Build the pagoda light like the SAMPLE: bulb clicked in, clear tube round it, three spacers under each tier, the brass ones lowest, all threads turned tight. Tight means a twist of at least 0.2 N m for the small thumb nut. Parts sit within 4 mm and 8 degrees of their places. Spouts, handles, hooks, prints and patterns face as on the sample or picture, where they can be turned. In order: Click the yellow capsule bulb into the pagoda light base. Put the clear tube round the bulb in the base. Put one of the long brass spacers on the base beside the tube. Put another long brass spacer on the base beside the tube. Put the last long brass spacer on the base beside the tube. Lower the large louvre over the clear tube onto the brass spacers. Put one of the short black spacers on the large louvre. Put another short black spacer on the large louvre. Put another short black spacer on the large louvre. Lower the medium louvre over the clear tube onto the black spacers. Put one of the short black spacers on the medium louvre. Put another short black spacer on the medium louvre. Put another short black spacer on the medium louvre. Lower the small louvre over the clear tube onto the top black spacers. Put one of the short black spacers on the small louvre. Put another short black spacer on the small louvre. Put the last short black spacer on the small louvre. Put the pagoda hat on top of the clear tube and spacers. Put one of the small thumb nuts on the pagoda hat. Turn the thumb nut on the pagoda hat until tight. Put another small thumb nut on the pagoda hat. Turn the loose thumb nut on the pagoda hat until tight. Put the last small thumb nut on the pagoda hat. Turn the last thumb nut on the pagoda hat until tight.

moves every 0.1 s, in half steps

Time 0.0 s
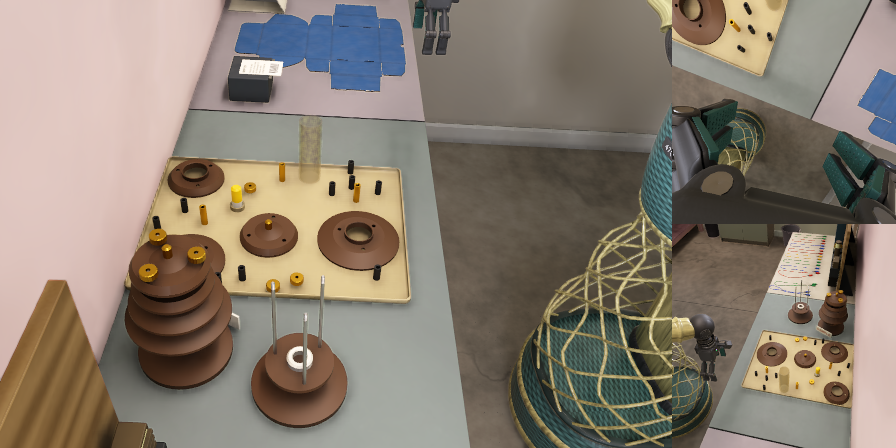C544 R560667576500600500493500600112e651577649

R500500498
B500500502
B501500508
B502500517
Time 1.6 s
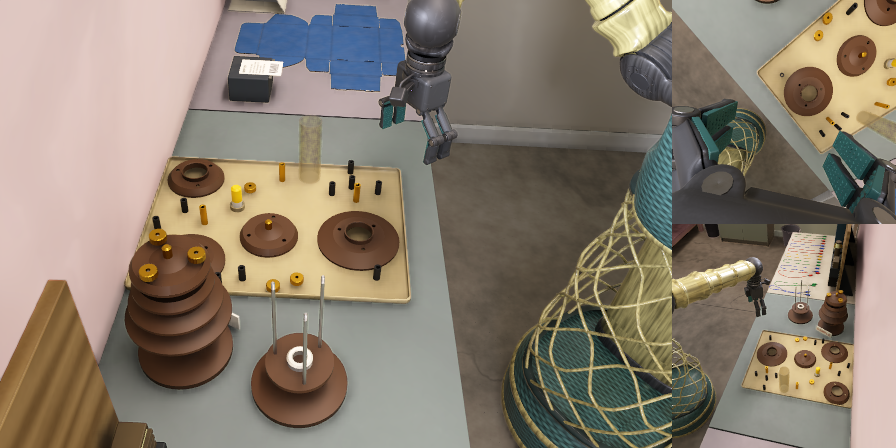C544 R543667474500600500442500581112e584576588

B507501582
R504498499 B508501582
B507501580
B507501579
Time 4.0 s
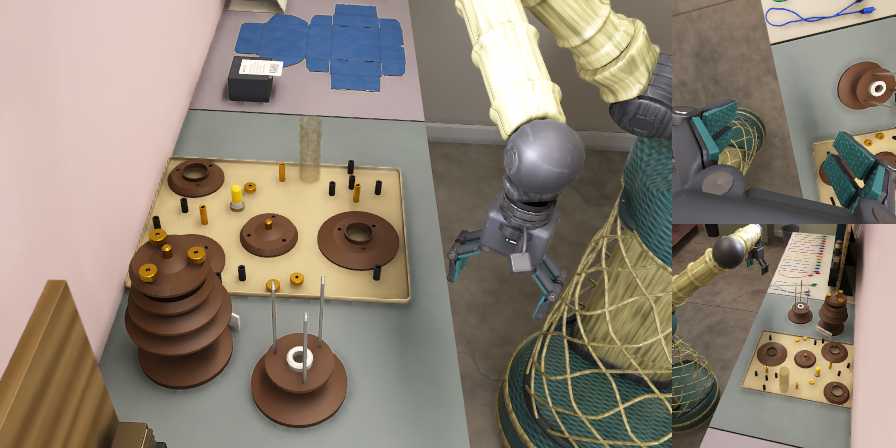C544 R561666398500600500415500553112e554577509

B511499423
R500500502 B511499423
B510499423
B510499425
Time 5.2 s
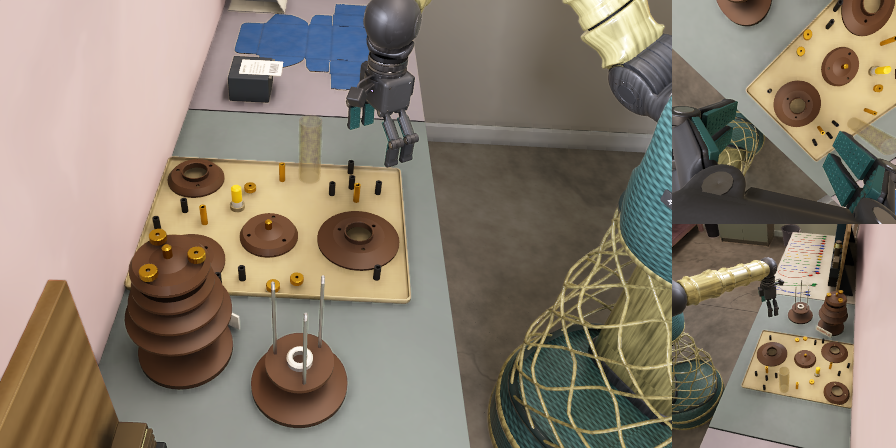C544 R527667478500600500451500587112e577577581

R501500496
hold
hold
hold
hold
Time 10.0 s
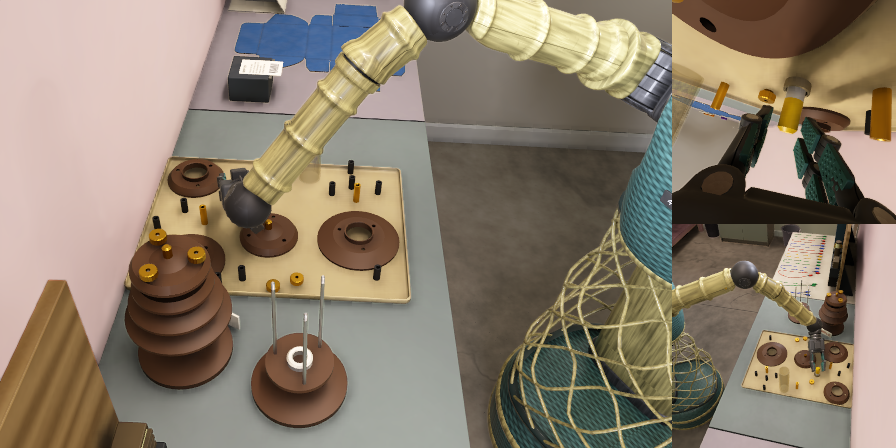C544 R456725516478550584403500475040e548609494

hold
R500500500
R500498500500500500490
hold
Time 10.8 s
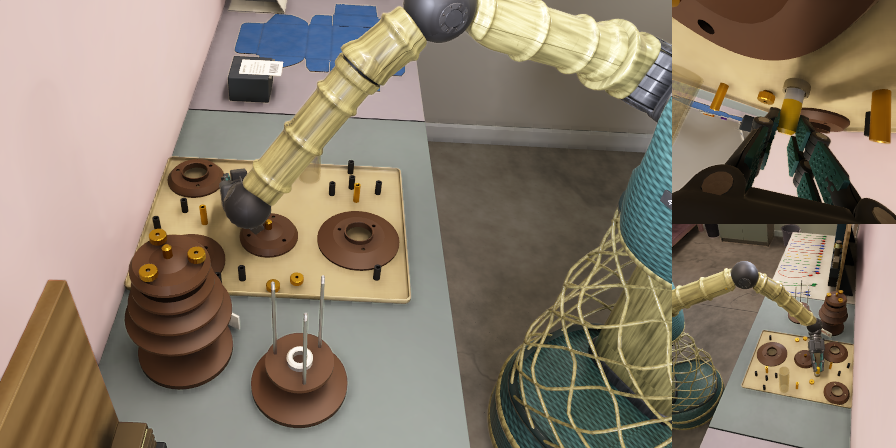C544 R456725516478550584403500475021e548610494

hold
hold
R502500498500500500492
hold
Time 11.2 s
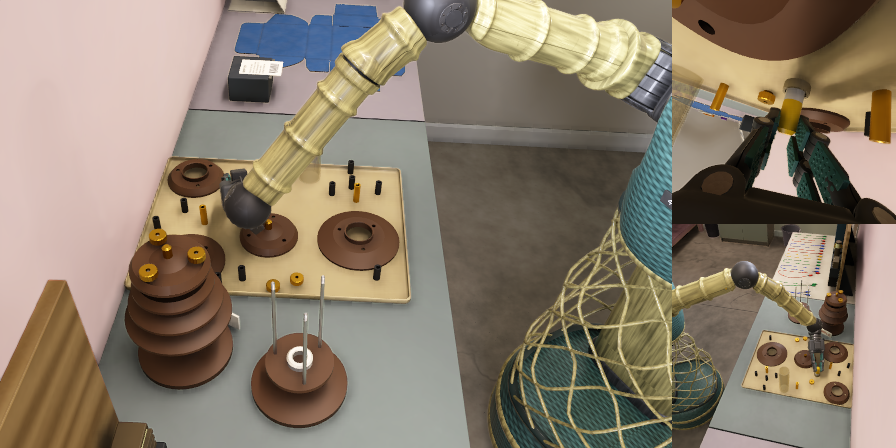C544 R456725516478550584403500475021e548610494

hold
R500500500
hold
R500498500e499500506
R500484500e500492508
R500466498e507476507
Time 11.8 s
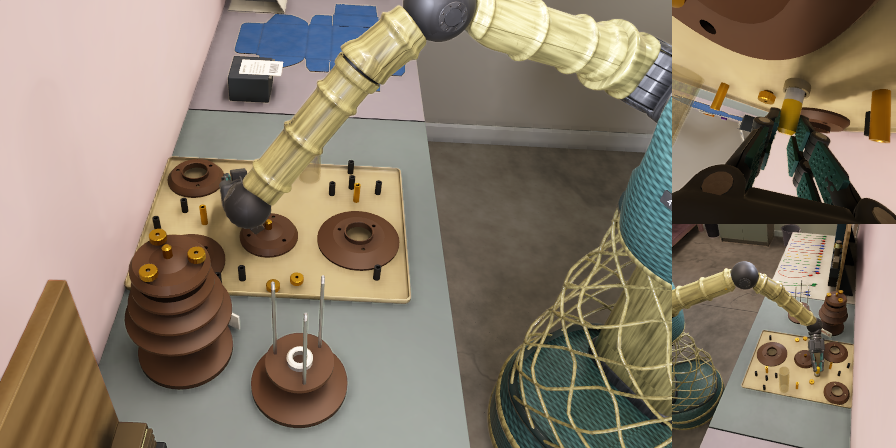C544 R456724516478550584403500475021e548609495

R503434493e515456505
R509410483e524442504
R515402466e529440497
R518406448502502500500e533444486
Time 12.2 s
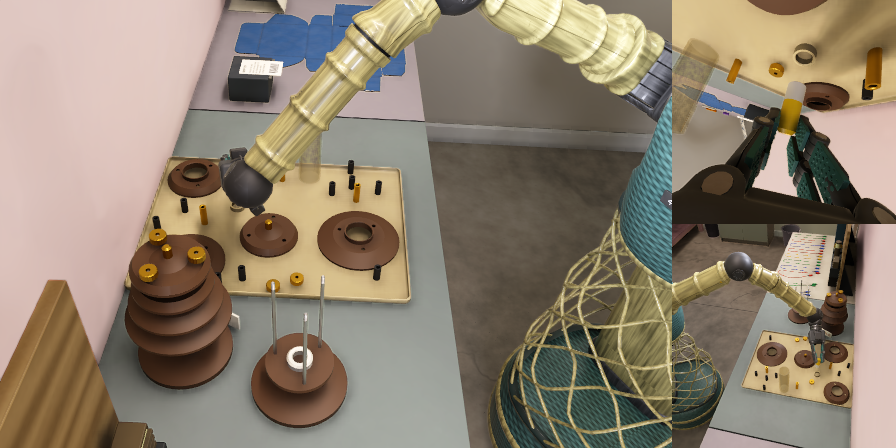C544 R457707512478550584403500475021e553597496

R522414435e533452478
R526422428
R527428422500502500500
R530434416
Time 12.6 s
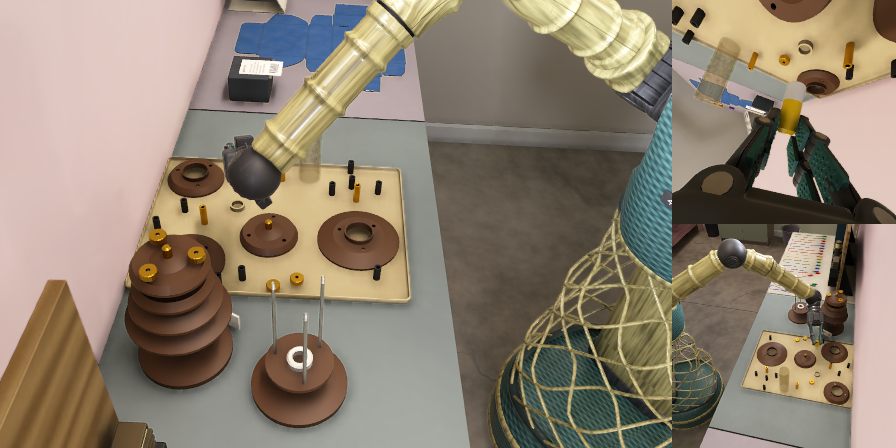C544 R463690497479549584403500476021e560587490

R531440410e529478463
R531446410e527484464
R531450410500502500500e526488458
R532452406e527490454
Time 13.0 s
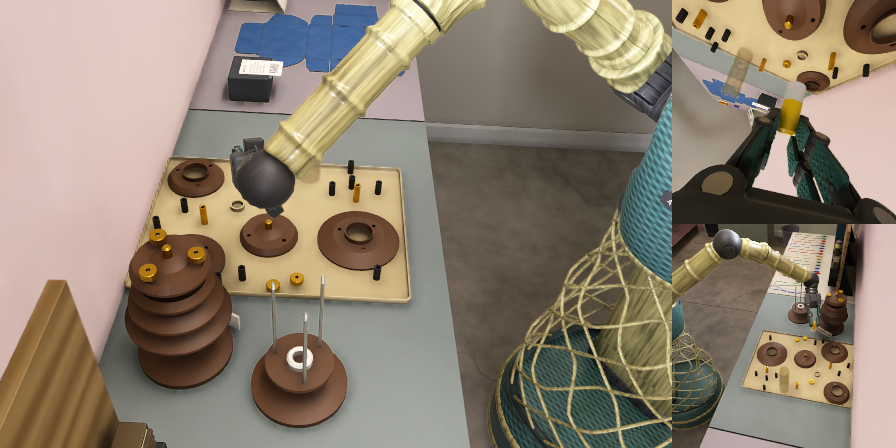C544 R470678478479549584403499476021e567583481

R532456404e525496454
R533460402500502500500e523502451
R535462403e524506450
R535466403e524508450
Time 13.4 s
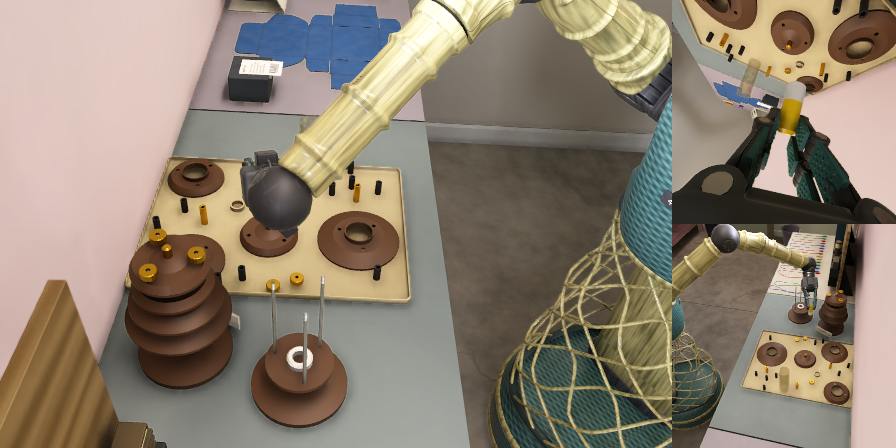C544 R477669456480550584403499477021e573583471

R535468401e522514447
R535470401e520518447
R535472401500502500500e520522447
R535474399e521528443
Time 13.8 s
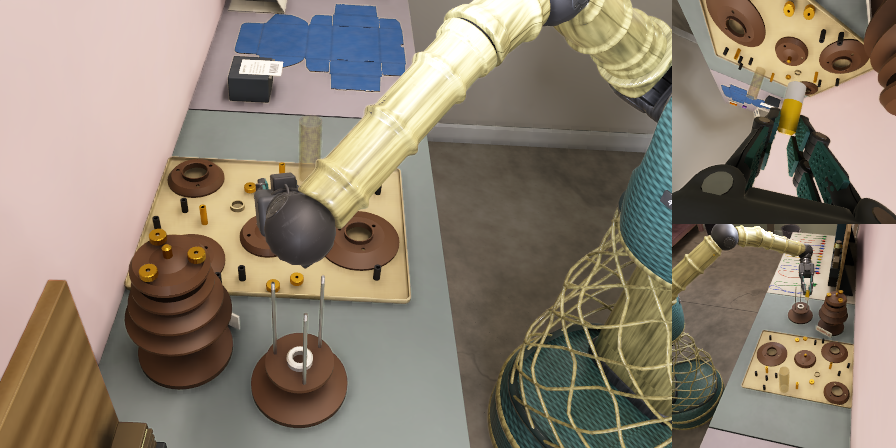C544 R484662434481550585402499478021e578586460

R535478399e519534441
R535484399e517540442
R535490399e518548438
R534502405e511558441
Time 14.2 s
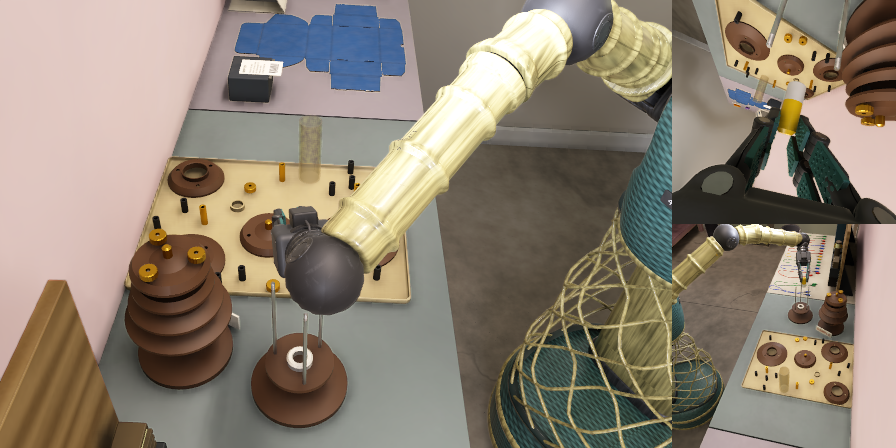C544 R492658412481550585402499479021e582595447

R525528430e505556454
R514556460
R504584489
R502602502
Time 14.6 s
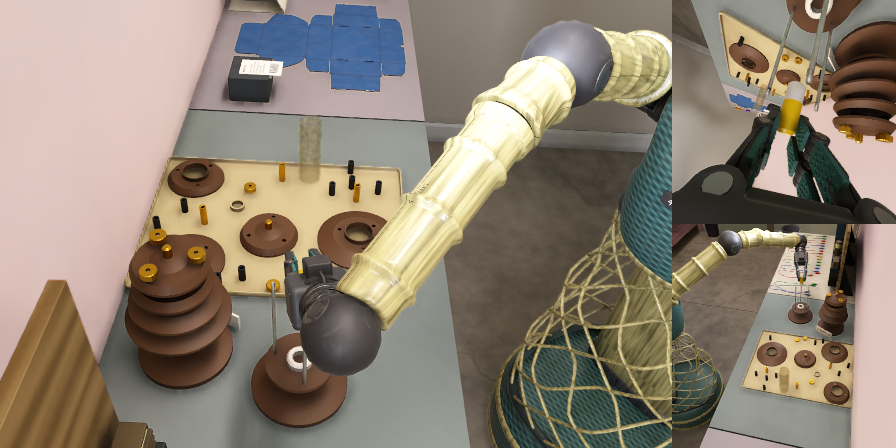C544 R496669402481550585402499479021e582606439

R499606508500500500500
R499598508
R499570506
R502542502e487520502
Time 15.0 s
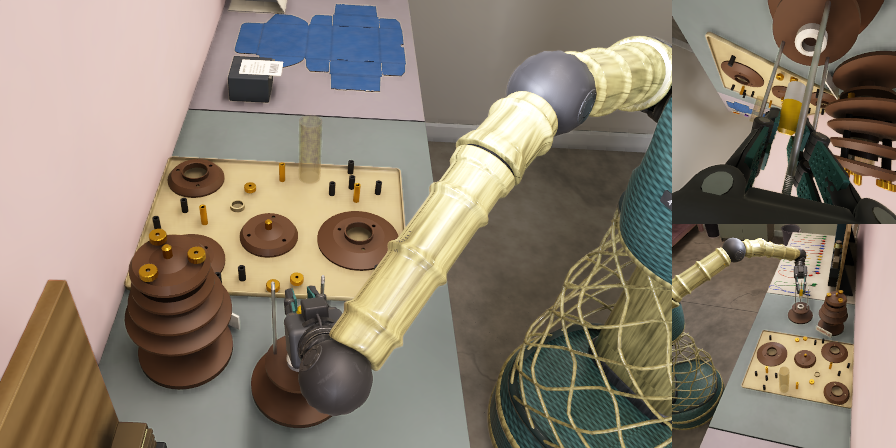C544 R495690403481549585402500479021e579615437

R502520500
hold
hold
hold
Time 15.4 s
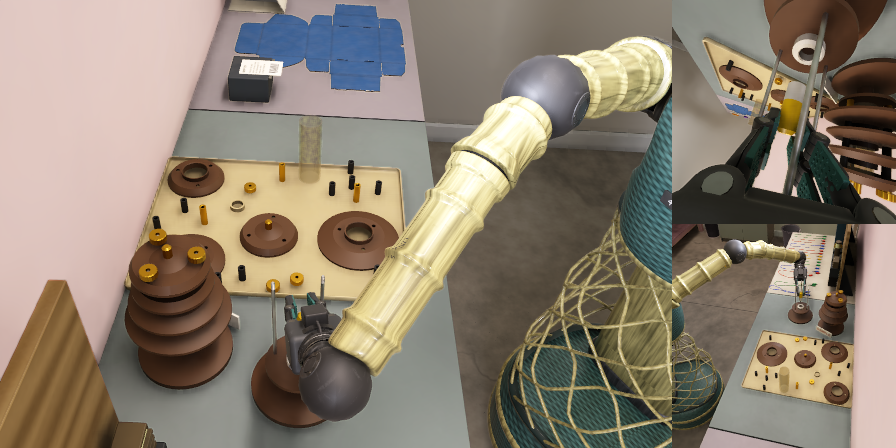C544 R495692403481550585402499479021e578616438

R498512502
R496528501
R496540501
R496544501
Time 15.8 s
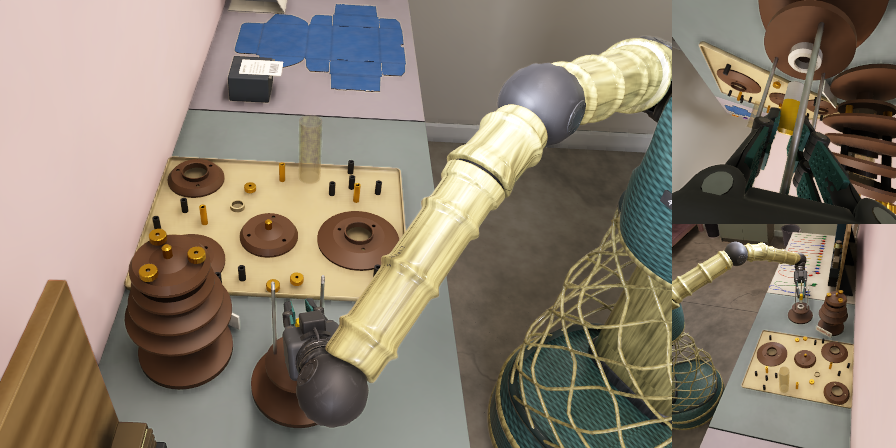C544 R495698403481549585402499479021e577620437

R498540502
R500534500498500500500
R500522500
R502514502
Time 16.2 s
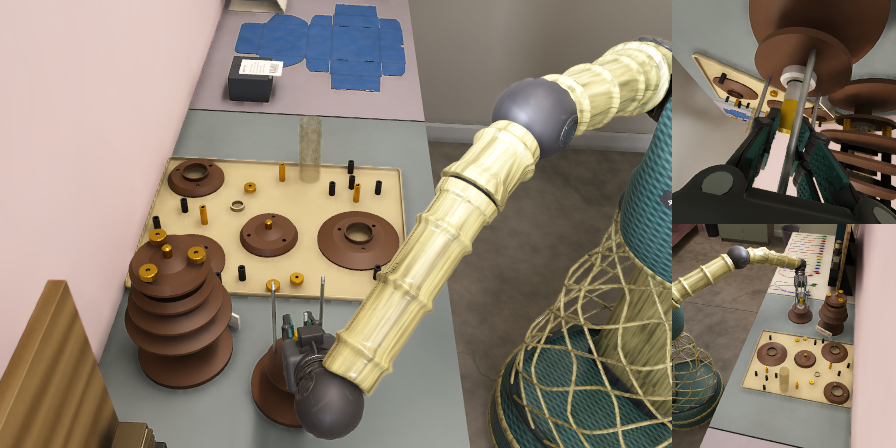C544 R494705403481550585402499479021e576625437

R502510502
R500510502
R500506502
hold
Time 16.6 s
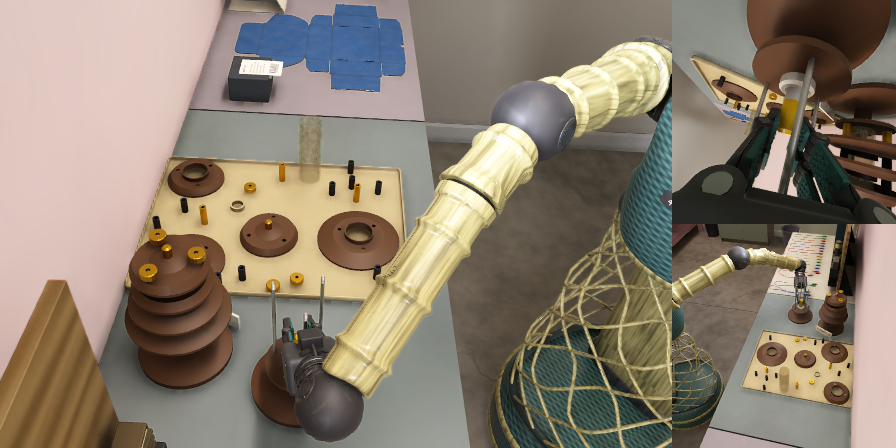C544 R494707404481550584402499479021e576625437

hold
R500502500502500500490
R500506500
R500510500
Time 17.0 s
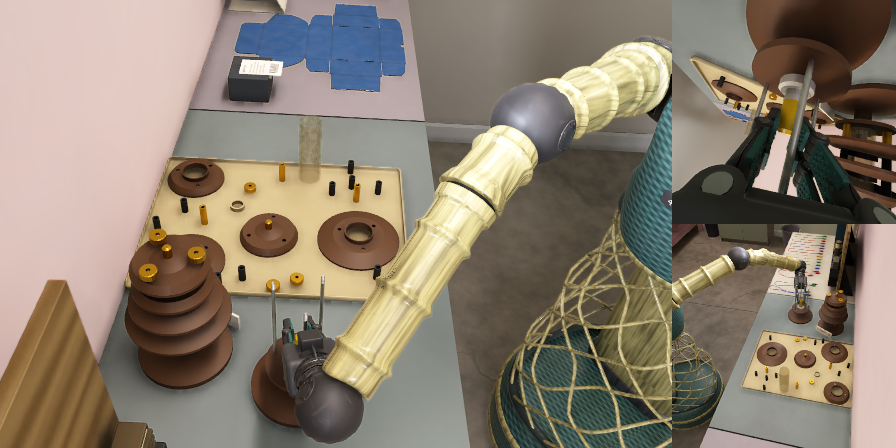C544 R494707403481550585402499479021e576626436

R500512502
R500518502
R500522502
R500526502
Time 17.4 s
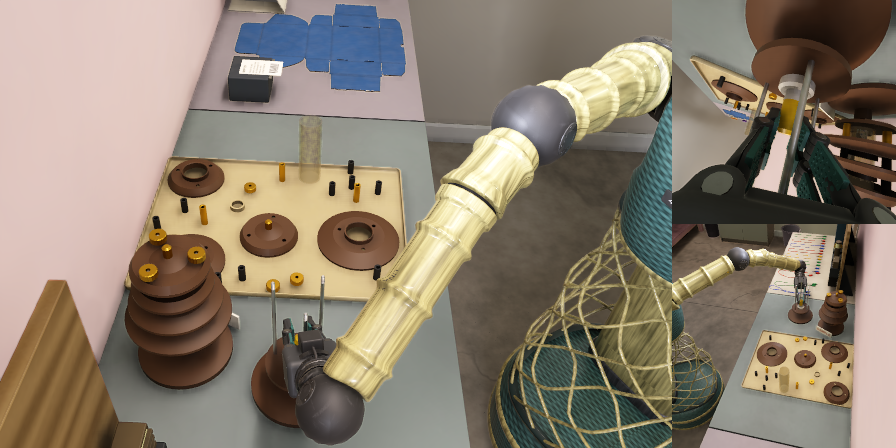C544 R494708403481549585402499479021e576627436

R500528502
R500530502498500498500
hold
hold
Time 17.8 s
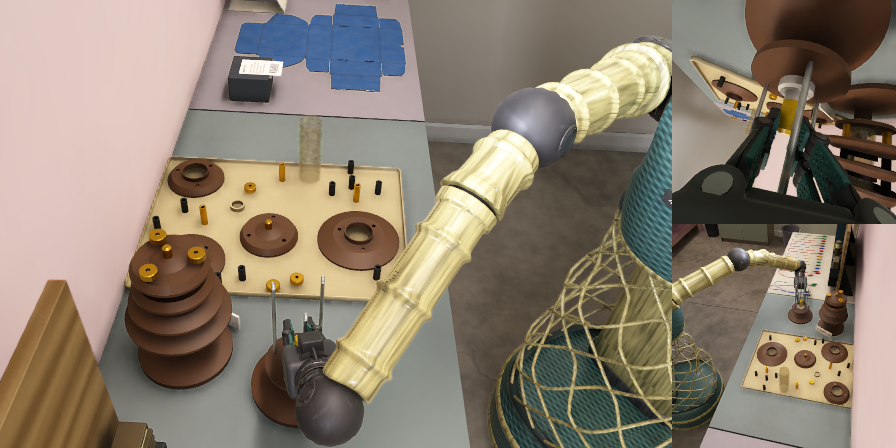C544 R494708403481549585402499479021e576628436

R499520504
R499512504
R499504504
R501498504
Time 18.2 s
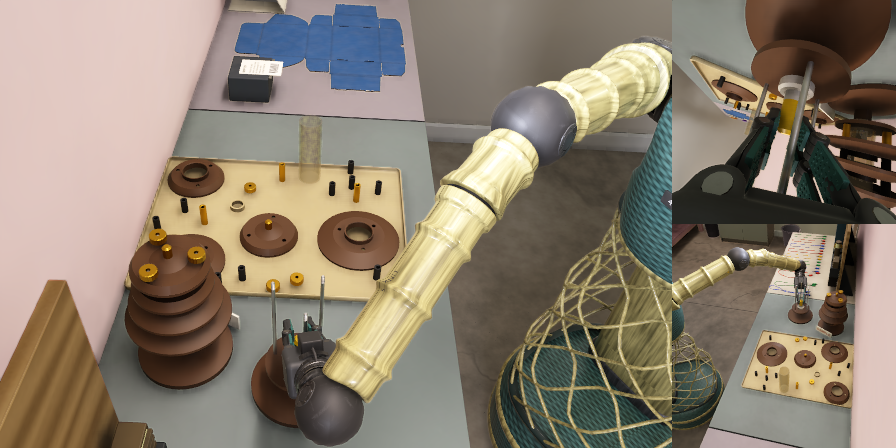C544 R494708403481549585402499479021e576627436

R502496502
hold
R499496504
hold
R502498500500500500500
hold
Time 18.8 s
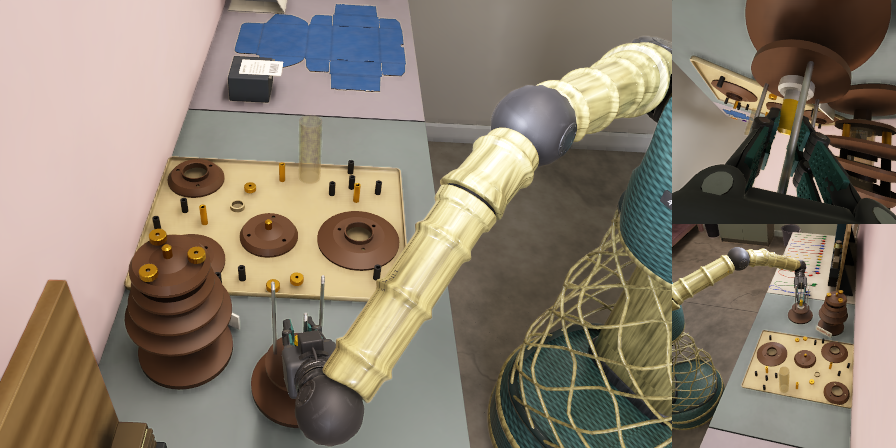C544 R494708403481549585402499479021e576627436

hold
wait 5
R502498500500500500512
hold
hold
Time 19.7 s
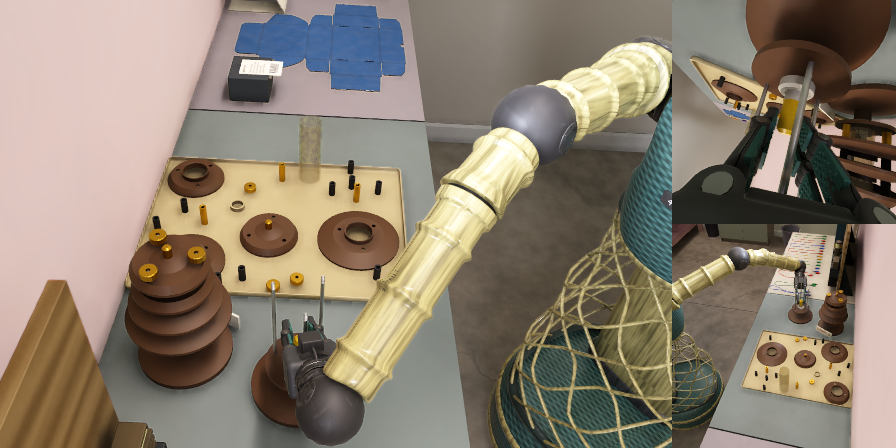C544 R494708403481549585402499479033e576627436

R500500500
hold
hold
hold
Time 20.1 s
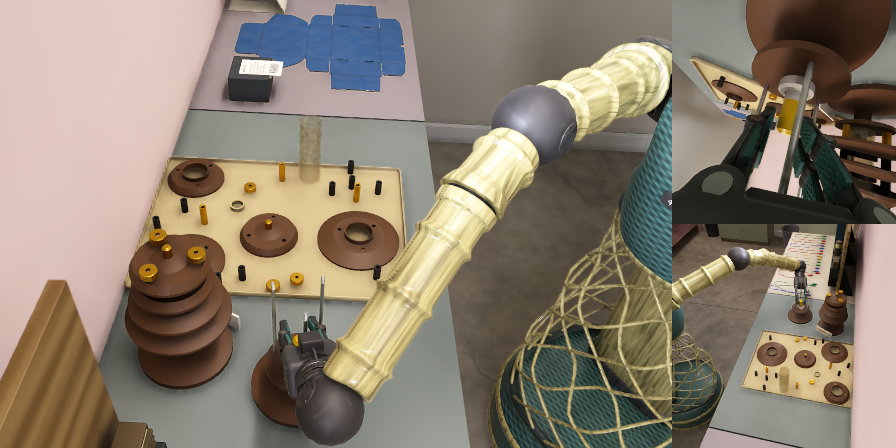C544 R494708403481549585402499479033e576627436

R500482502
R499462504
R499434504
R500412502
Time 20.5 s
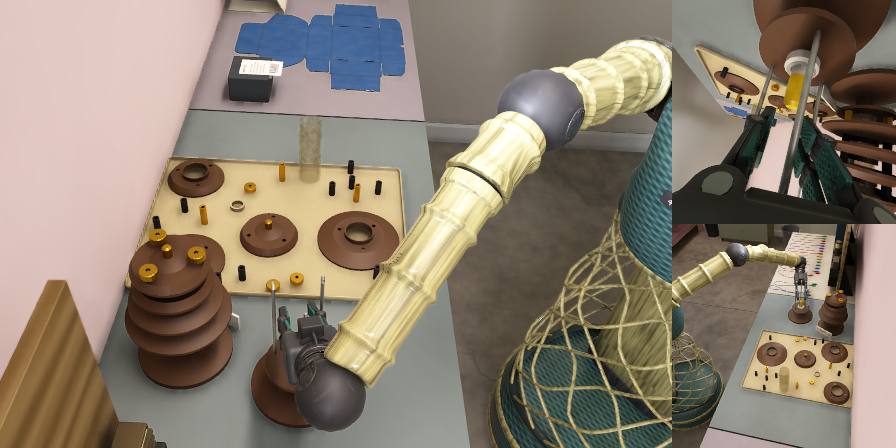C544 R494697404481549585402499479033e577621437

R500396500
R502392498
R500392500e511448516
R500394502
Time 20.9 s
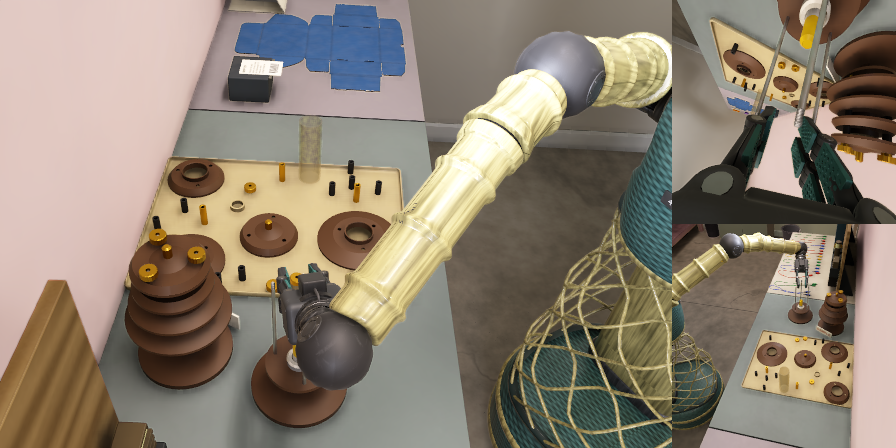C544 R494674404481550585402499479033e581608439

R499402508
R501416518498500498500
R501444551494494497500
R500470586490486498500
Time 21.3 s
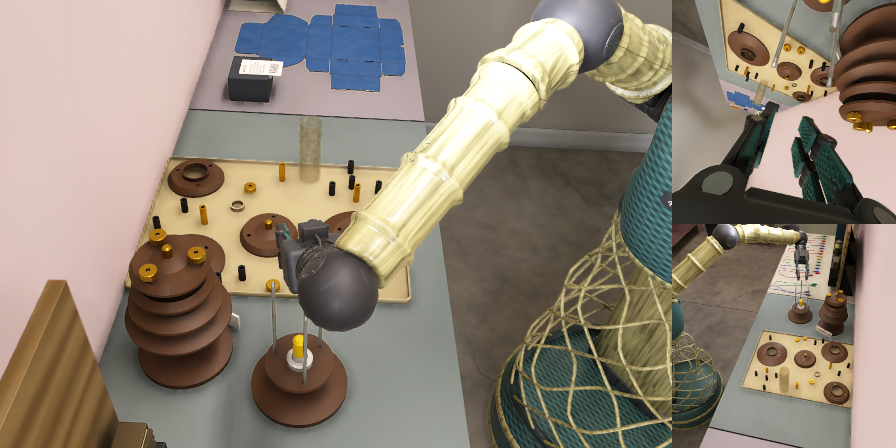C544 R494660409480552583403500477033e584594445

R500486606484482497500e512378598
R502494608481478494500e508386611
R500502606481476492500e506400619
R500506606479476490540
